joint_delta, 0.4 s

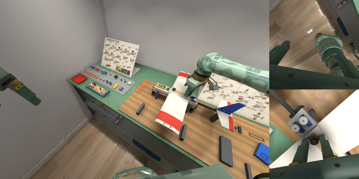R joints 79 68 -75 101 117 -108 -133, 464 -388 151, 0 1 -100, -34 94 1, 27. L joints 138 74 -109 122 154 -126 93, 365 341 330, 0 0 -100, 0 -100 0, 110. Torso joints 328. Base. Head -8 46. Camera 150 -11 565, 69 -10 -72, -14 -99 0

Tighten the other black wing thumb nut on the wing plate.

R472499535503497487225500
